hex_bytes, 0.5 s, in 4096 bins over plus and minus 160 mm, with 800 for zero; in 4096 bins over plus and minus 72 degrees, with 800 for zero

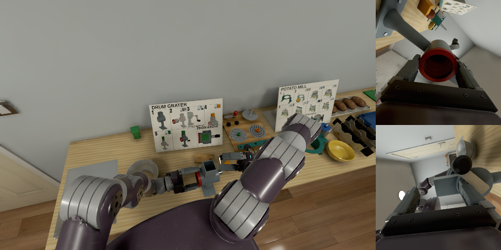R 157 693 350, -100 0 -1, 0 100 0, 94. L 46 782 317, 97 0 23, -12 -86 49, 82. Base. Camera 931, 0 78 63, 100 0 0

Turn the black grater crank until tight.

92899D83C80080080000080080080080080080030E800800800
